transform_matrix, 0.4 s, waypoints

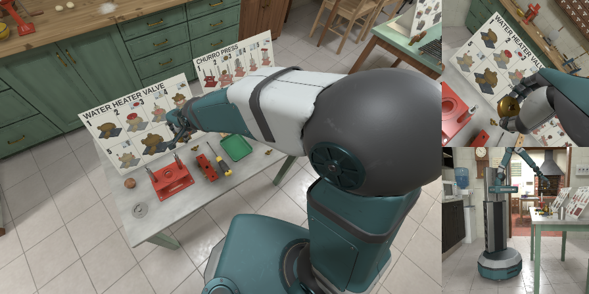R 318 449 1066, 1 0 -100, 52 86 0, 38, tips 15 19 124, 24 72 125, 6 71 125. Base. Head 19 60. Camera 3 195 1643, 47 17 -87, 33 -94 0
matrix: -0.855 0.518 0.006 0.318 0.518 0.855 0.001 0.449 -0.004 0.004 -1.000 1.066; gripper: 0.038; thumb: 0.015 0.019 0.124; index: 0.024 0.072 0.125; middle: 0.006 0.071 0.125
base: 0.000 0.000 0.000
head: 0.339 1.048

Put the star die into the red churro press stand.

matrix: -0.931 0.365 0.000 0.236 0.365 0.931 -0.002 0.487 0.000 -0.002 -1.000 1.040; gripper: 0.023; thumb: 0.016 0.035 0.122; index: 0.023 0.063 0.123; middle: 0.006 0.064 0.123
